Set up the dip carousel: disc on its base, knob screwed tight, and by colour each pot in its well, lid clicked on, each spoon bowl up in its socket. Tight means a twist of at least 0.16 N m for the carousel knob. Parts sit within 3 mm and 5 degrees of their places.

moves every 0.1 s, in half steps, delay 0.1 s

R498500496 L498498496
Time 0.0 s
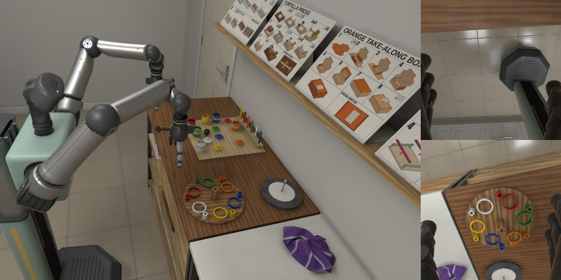C534 R486685494500600499481501598126t500425645i523574647m500574647r477574647e429620445 L447688607500600499520499402126t500576645i523426647m500426647r477426647e373619592

B501499504
B503495513
B505489526
B508484538
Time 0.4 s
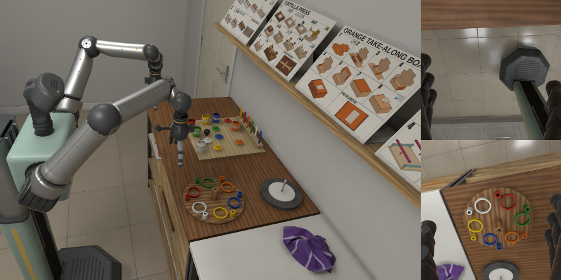C534 R487685497500600499479501598126t500425645i523574647m500574647r477574647e430621445 L444688608500600499523499403126t500576645i523426647m500426647r477426647e372619592

B511480549
B514476559
B515473567
B516472572
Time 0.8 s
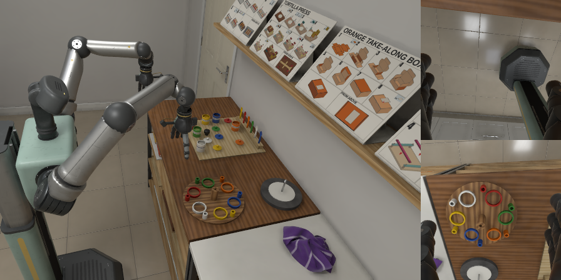C534 R490685510500600499464501593126t500425645i523574647m500574647r477574647e441621450 L430688614500600499538499407126t500576645i523426647m500426647r477426647e362619587

L498498498 B517471574
B518470575
B517471574
R500498496 B516472570
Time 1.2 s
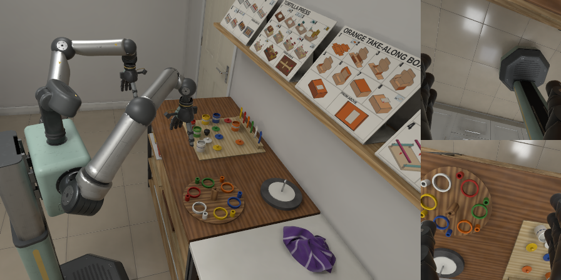C534 R490685531500600499444501583126t500425645i523574647m500574647r477574647e455621461 L408688619501600499558499418126t500576645i523426647m500426647r477426647e348619577

B515474564
B513478555
B510482545
B507487534
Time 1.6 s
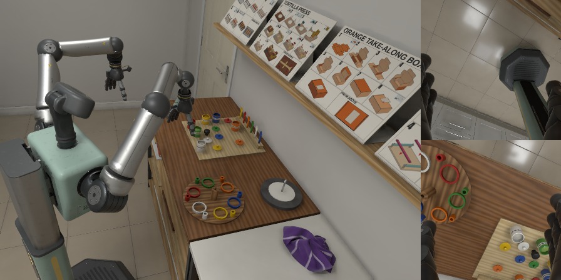C534 R487685548500600499429501571126t500425645i523574647m500574647r477574647e465621474 L390688619501600500572499430126t500576645i523426647m500426647r477426647e338619566

B504492522
B502496510
B500496508
B498492517
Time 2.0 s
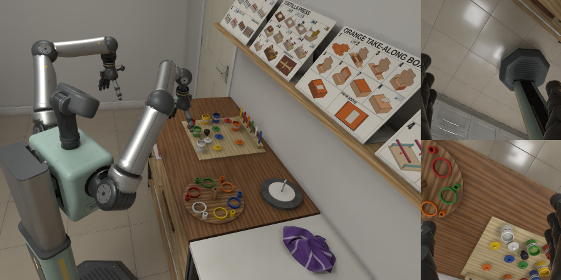C534 R484684553500600499425501567126t500425645i523574647m500574647r477574647e469620479 L384688618501600500576499435126t500576645i523426647m500426647r477426647e334619561

B497486530
B497479543
B496474554
B496470563
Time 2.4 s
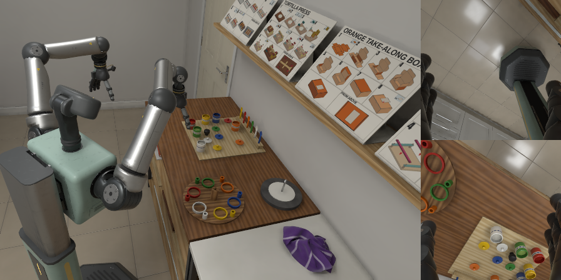C534 R478684558501600499419501558126t500425645i523574647m500574647r477574647e470620481 L372688612501600500582499443126t500576645i523426647m500426647r477426647e330619552

B496468569
B496466574
B495465575
B495465575
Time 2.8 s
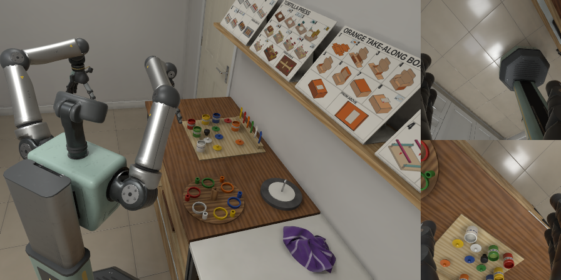C534 R465684565501600499408501540126t500425645i523574647m500574647r477574647e473620489 L349688596501600500592499462126t500576645i523426647m500426647r477426647e321619530

B496467570
B496469565
B496473558
B497477550
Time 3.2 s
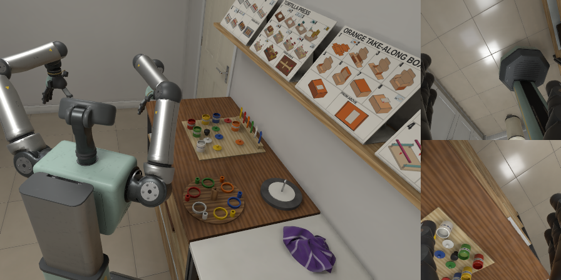C534 R451684569501600500402501520126t500425645i523574647m500574647r477574647e474621497 L331688575501600500598499482126t500576645i523426647m500426647r477426647e317619504

B498482538
B498488525
B499495512
hold
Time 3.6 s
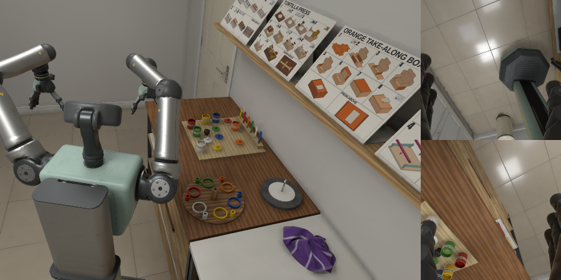C534 R443685571501600500400501509126t500425645i523574647m500574647r477574647e474621502 L324688564501600500600499492126t500576645i523426647m500426647r477426647e317619490

hold
hold
hold
hold
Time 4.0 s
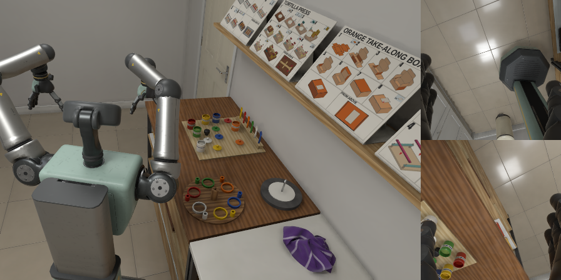C534 R443685571501600500400501509126t500425645i523574647m500574647r477574647e474621502 L323688564501600500600499492126t500576645i523426647m500426647r477426647e317619489

hold
R502502496
R498506496498496502500
R495512494495492507500
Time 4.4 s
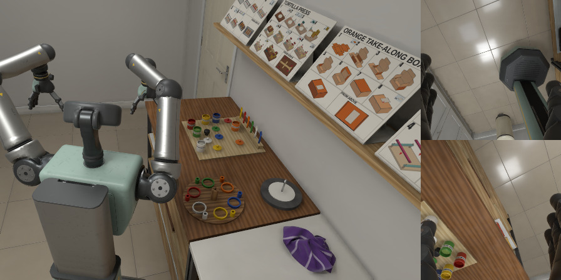C534 R443685571501600500400501509126t500425645i523574647m500574647r477574647e474621502 L324688564501600500600499492126t500576645i523426647m500426647r477426647e317619489

R495518494495490509500
R495522492493488511500
R493526491491486515500e526524526
R491528489490484517500e533532529
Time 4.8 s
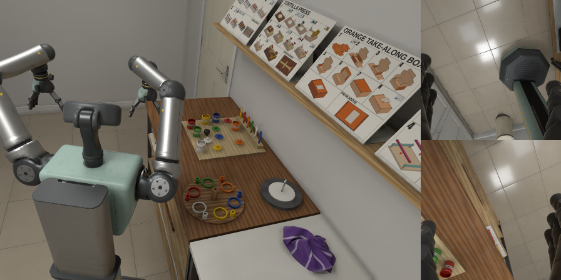C534 R441689570494600494400494501126t500425645i523574647m500574647r477574647e478622504 L324688564501600500600499492126t500576645i523426647m500426647r477426647e317619489

R489532487490480521500e537534531
R487532485490478523500e543538530
R488532483490476527500e547542532
R490530483491476531500e553548531
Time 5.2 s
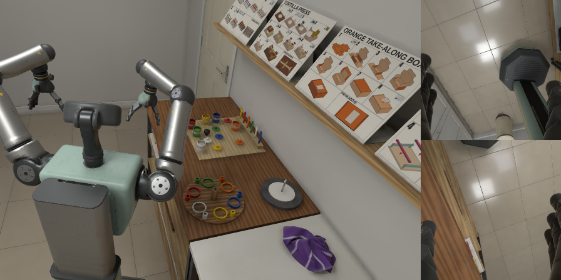C534 R437696567480597484403478486126t500425645i523574647m500574647r477574647e487629510 L324688564501600500600499492126t500576645i523426647m500426647r477426647e317619489

R492528483493476533500e557554529
R495524484495476537500e561560527
R499520486498476538500e564566522
R505514487500478542500e568572518
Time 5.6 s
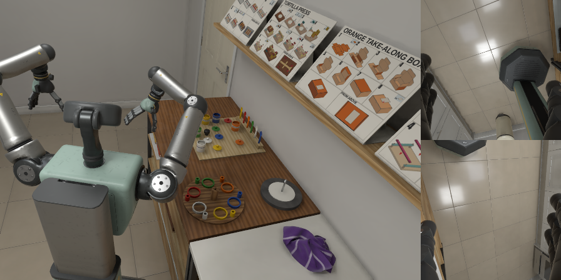C534 R435702564460588474417453471126t500425645i523574647m500574647r477574647e500641516 L324688564501600500600499492126t500576645i523426647m500426647r477426647e317619489

R513510489504482544500e575578509
R523508492508484543500e576584501
R534506497510486545500e574586493
R544504500514490545500e575586483
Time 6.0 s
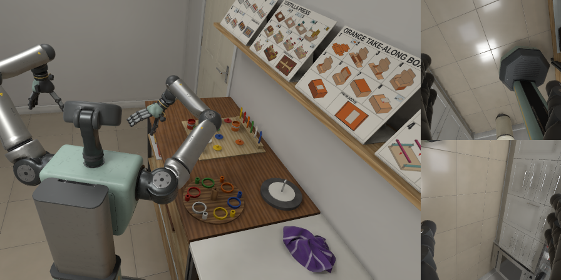C534 R437704563438572470441431458126t500425645i523574647m500574647r477574647e517658517 L324688564501600500600499492126t500576645i523426647m500426647r477426647e317619489

R556502503520496542500e578588471
R569500504524500540500e573582459
R581502503527504536500e571580447
R593502501531508531500e571576437
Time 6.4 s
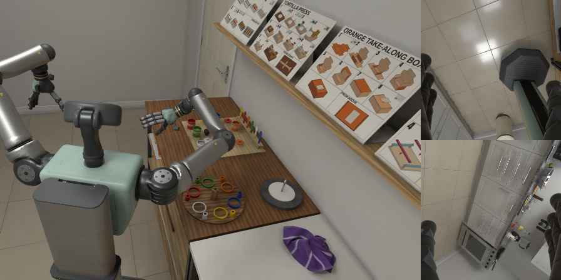C534 R450705564419554478465425444126t500425645i523574647m500574647r477574647e535676511 L324688564501600500600499492126t500576645i523426647m500426647r477426647e317619489

R604502500533512527500e568566427
R612504496536516519500e563558416
R619504489539518512500e560548408
R623502483539518504500e549532403
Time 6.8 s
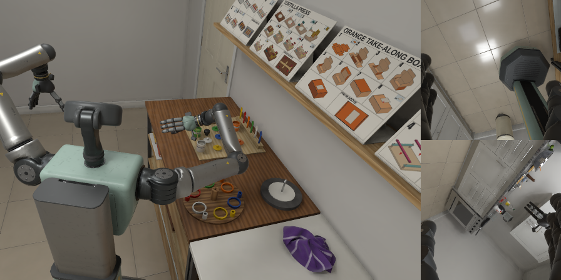C534 R473705565409542500471436429126t500425645i523574647m500574647r477574647e550691494 L324688564501600500600499492126t500576645i523426647m500426647r477426647e317619489

R624498476540520496500e545520401
R622494471539520488500e537504396
R617490463538518480500e531488397 L498500498
R611486458536516473500e525474403
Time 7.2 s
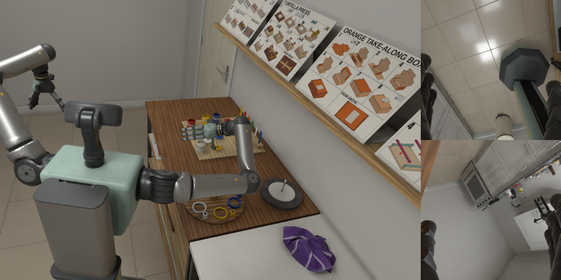C534 R501705560413542525458461418126t500425645i523574647m500574647r477574647e560696471 L324687564501600500600499492126t500576645i523426647m500426647r477426647e317619489

R602484452529514467500e514462408
R592484449523512464500e508450417
R582490448513510463500
R571500447499512464500e494432438
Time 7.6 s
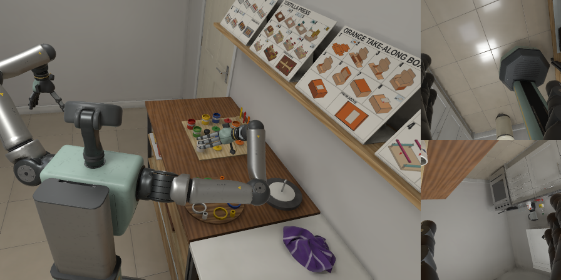C534 R523702550429555543444491418126t500425645i523574647m500574647r477574647e564687449 L324688564501600500600499492126t500576645i523426647m500426647r477426647e317619489

R561510446489514467500e489428447
R555518443479516470500e486428455
R551522441472518475500e481422464
R547524439468520479500e476420474
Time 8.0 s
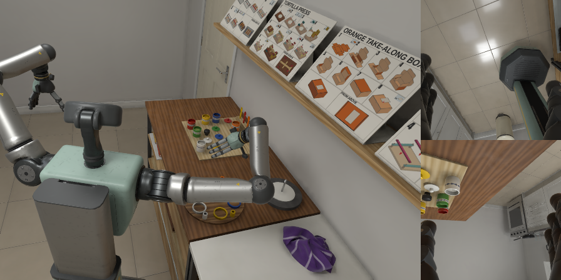C534 R538706539449574543434498425126t500425645i523574647m500574647r477574647e562671435 L324688564501600500600499492126t500576645i523426647m500426647r477426647e317619489

R545524440468522481500e472422480
R543520440468524481500e471424487
R539516442468524481500e467424495
R533510447470522483500e468432503
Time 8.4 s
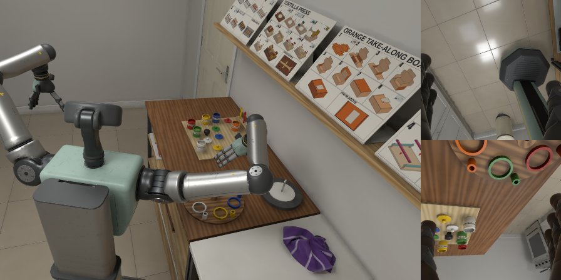C534 R548711526467589530421491439126t500425645i523574647m500574647r477574647e557654430 L324687564500600500600500492126t500576645i523426647m500426647r477426647e317619489

R529506449472520484500e467438507
R526502453474518484500e467442511
R524498458478516484500e469448513
R519496464481516486500e471454513
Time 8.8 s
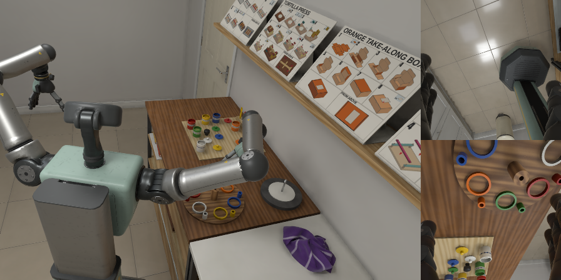C534 R556713515482597515412491454126t500425645i523574647m500574647r477574647e549641431 L324688564501600500600499492126t500576645i523426647m500426647r477426647e317619489

R517496466483514488500e471458515
R513494471485512489500e475466514
R510492475487510489500e479472514
R508494481491508491500e481476514
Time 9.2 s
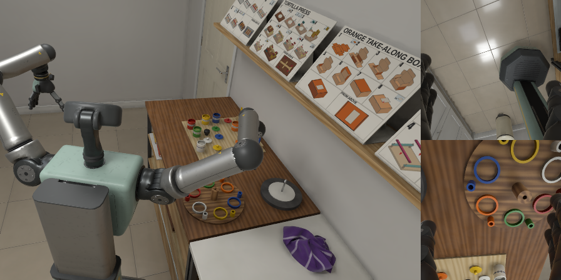C534 R559712508492600504407494464126t500425645i523574647m500574647r477574647e543632433 L324688564501600500600499492126t500576645i523426647m500426647r477426647e317619489

R507494485493506493500
R503496488494504497500
R501496492496502498500
hold
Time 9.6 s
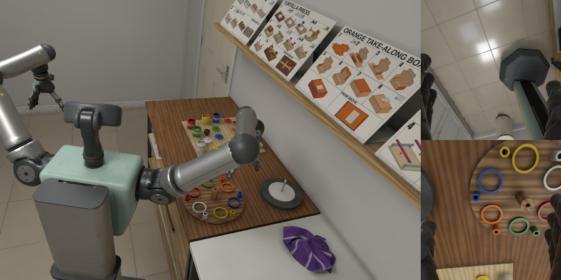C534 R561711505496600499405496468126t500425645i523574647m500574647r477574647e540628435 L324688564501600500600499492126t500576645i523426647m500426647r477426647e317619489

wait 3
R498498496
hold
R498498496
hold
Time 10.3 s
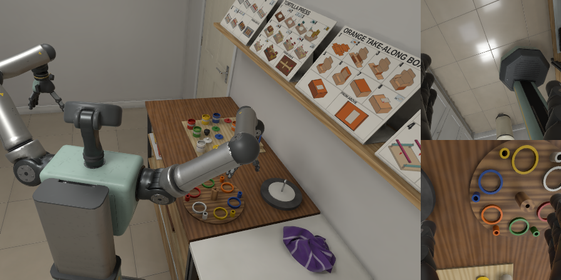C534 R561711505496600499405496468126t500425645i523574647m500574647r477574647e540627435 L324688564501600500600499492126t500576645i523426647m500426647r477426647e317619489

hold
R514500503
R533502509t500504500i500496500m500496500r500496500
R556506519t500507500i500493500m500493500r500493500
R575510525500500498500t500510500i500490500m500490500r500490500
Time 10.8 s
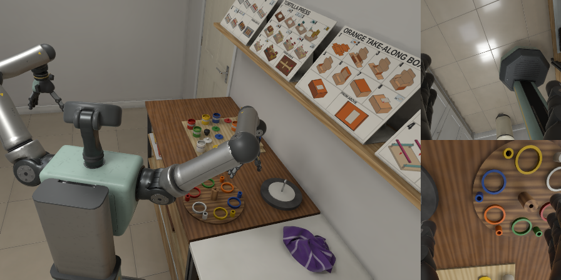C534 R564711506496600499405496468126t500426645i523572647m500572647r477573647e540627437 L324688564501600500600499492126t500576645i523426647m500426647r477426647e317619489

R585512526t500510500i500490500m500490500r500490500
R589512528t500509500i500490500m500490500r500490500
R589512528t500507499i500490499m500490499r500490499
R591512528t500506499i500489499m500489499r500489499
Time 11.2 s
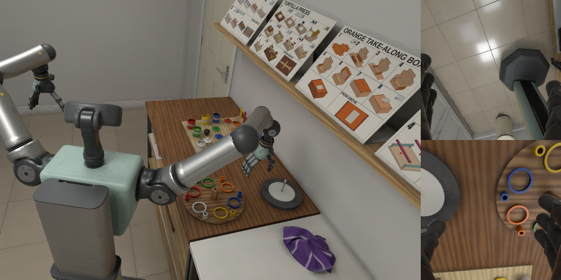C534 R582714512496600498405496468104t500437646i523560647m500560647r477560647e542629451 L324688564501600500600499492126t500576645i523426647m500426647r477426647e317619489

R591510528t500506500i500489500m500489500r500489500
R589510530t500507499i500489500m500489500r500489500
R589512530t500508499i500489500m500489500r500489500
R589516530t500509500i500489500m500489500r500489500
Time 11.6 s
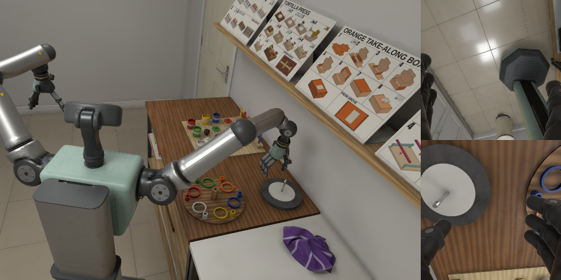C534 R603717519496600498405496468084t500444645i523546646m500546646r477546646e543636471 L324688564501600500600500492126t500576645i523426647m500426647r477426647e317619489

R587518528t500510500i500489500m500489500r500489500
R578520523t500510500i500488500m500488500r500488500
R558518515t500510500i500489500m500489500r500489500e522588526
R535516509t500510500i500495500m500495500r500495500e520556504
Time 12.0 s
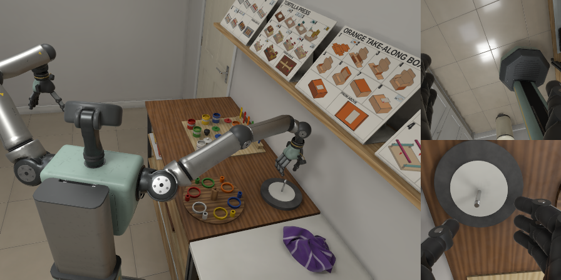C534 R622721526497600498405496468061t500455645i523533646m500533646r477533646e546657490 L324688564501600500600499492126t500576645i523426647m500426647r477426647e317619489

R514508503t500511500i500496500m500496500r500496500
Rt500511500
Rt500502500
R498498498t500511498i500493499m500493499r500493499
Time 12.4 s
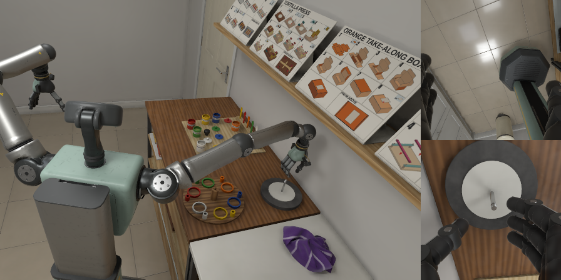C534 R627723527497600498405497468042t500466645i523526646m500526646r477526646e549664490 L324687564500600500600500492126t500576645i523426647m500426647r477426647e317619489

Rt500502500i500499500m500499500r500499500
Rt500505500
Rt500508498i500498499m500498499r500498499
Rt500502500i500502500m500502500r500502500
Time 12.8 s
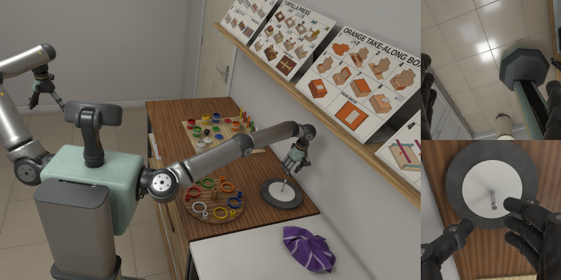C534 R627724527497600499405497468034t500471645i523523646m500523646r477523646e549665490 L324688564501600500600499492126t500576645i523426647m500426647r477426647e317619489

R494494497
Rt500498501r500502501
hold
R496498496
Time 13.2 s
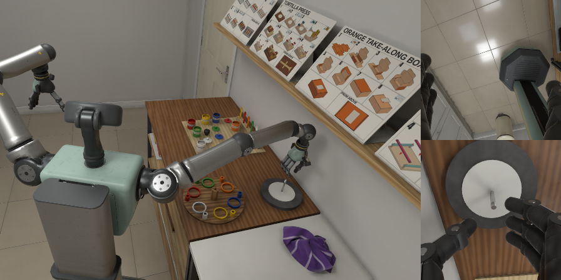C534 R627723527497600499405497468033t500474644i523525646m500525646r477525646e549664490 L324688564501600500600499492126t500576645i523426647m500426647r477426647e317619489

hold
hold
R494512501
R492528503e498494498
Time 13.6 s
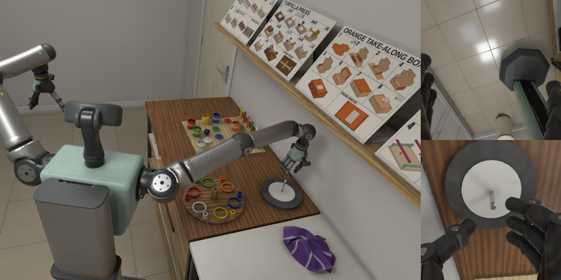C534 R627723527497600499405497468034t500474645i523525646m500525646r477525647e549664490 L324688564501600500600499492126t500576645i523426647m500426647r477426647e317619489

R490546503
R488560505
R492576503
R496584500t500501500i500499500m500499500r500498500
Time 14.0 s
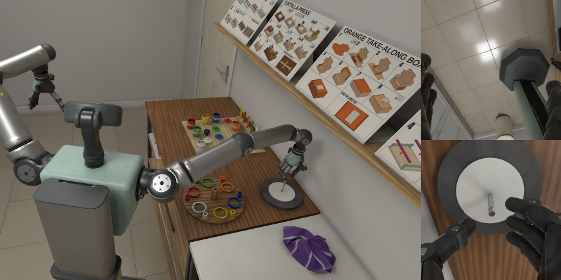C534 R625733528497600499405497468034t500474645i523525646m500525646r477525647e549663489 L324688564501600500600499492126t500576645i523426647m500426647r477426647e317619489

R498576498t500504500i500496500m500496500r500495500
R498560498r500495500
R496538498t500504500i500496500m500496500r500495500
R496524496t500504500i500496500m500496500r500495500
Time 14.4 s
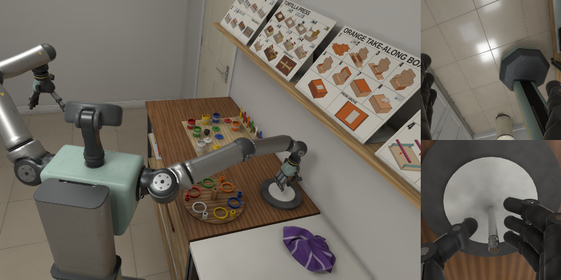C534 R625750529497600498405497468029t500476645i523522646m500522646r477521647e551670489 L324688564500600500600500492126t500576645i523426647m500426647r477426647e317619489

Rt500504500i500496500m500496500r500495500
R498502496t500504500i500496500m500496500r500495500
Rt500504501i500496501m500496501r500495500
Rt500504501i500496501m500496501r500495500
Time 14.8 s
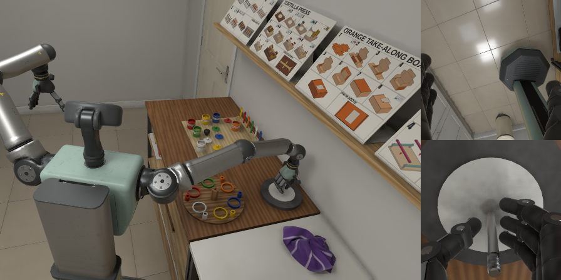C534 R625754529497600499405497468020t500480645i523518646m500518646r477515647e552671489 L324688564501600500600499492126t500576645i523426647m500426647r477426647e317619489

Rt500505500i500495500m500495500r500495500
Rt500506500i500494500m500494500r500494500
Rt500506500i500494500m500494500r500494500
Rt500505500i500494500m500499500r500494500
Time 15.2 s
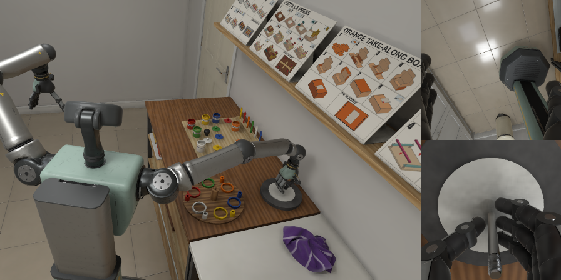C534 R625754528497600499405497468010t500485645i523513647m500513647r477510647e552671489 L324688564501600500600499492126t500576645i523426647m500426647r477426647e317619489

R498496498i500494500
Rt500504498i500498499m500496498r500498499
Rt500508496i500497498m500492497r500497498
Rt500513493i500495497m500489496r500495497
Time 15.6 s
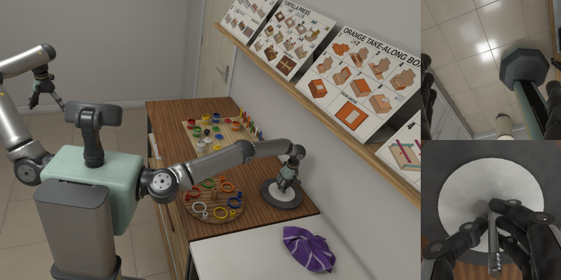C534 R625754529497600499405497468007t500489646i523506647m500513647r477504647e552671489 L324688564501600500600500492126t500576645i523426647m500426647r477426647e317619489

Rt500514493m500488496r500495497
Ri500496498r500496498
Ri500498499
R490496497
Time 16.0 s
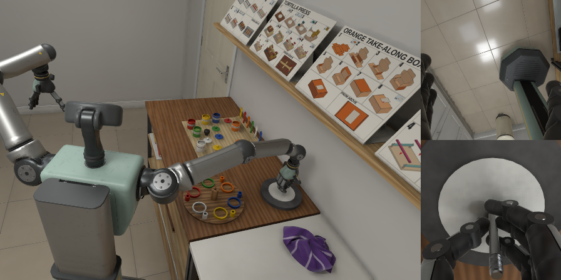C534 R625754529497600499405497468004t500491644i523502644m500512647r477499644e552671489 L324688564500600500600500492126t500576645i523426647m500426647r477426647e317619489

R485496493
R477496492500500502500
R469496489m500490496
R459496486t500517493m500493497
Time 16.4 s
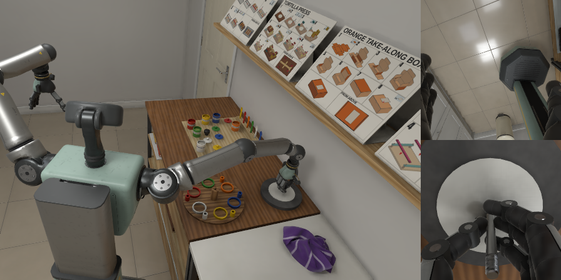C534 R624754528498600499405497468004t500487645i523501644m500509647r477498643e552668488 L325688564500600500600500492126t500576645i523426647m500426647r477426647e317619489

R452496484m500493497
R454496484
R462498485t500518492
R473498488m500491496
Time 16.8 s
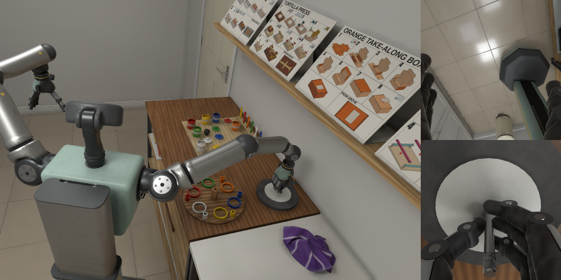C534 R617754526497600499405497468004t500486646i523501644m500508646r477498643e551660483 L324688564501600500600499492126t500576645i523426647m500426647r477426647e317619489

R479498492
hold
hold
hold
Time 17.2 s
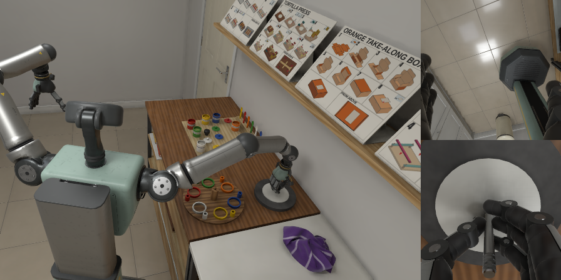C534 R615754525497600499405497468004t500486646i523501644m500508646r477498643e551657481 L325687564500600500600500492126t500576645i523426647m500426647r477426647e317619489

R492498497
R498498498t500513494m500494497
R498496498t500504498m500498499
Rt500499500m500499500
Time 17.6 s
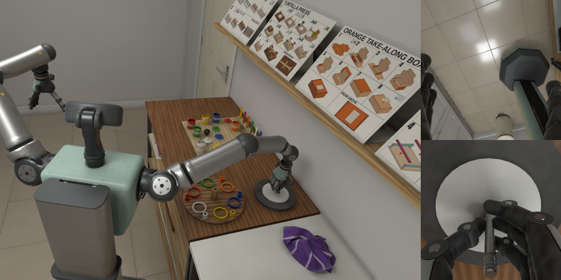C534 R615754525497600499405497468004t500487646i523501644m500509646r477498643e551658482 L324688564500600500600500492126t500576645i523426647m500426647r477426647e317619489

Rt500498501i500501500m500499500r500501500
Rt500499500i500502500m500500499r500502500
Rt500499500m500501499
R498496498t500497499i500504500m500503499r500504500
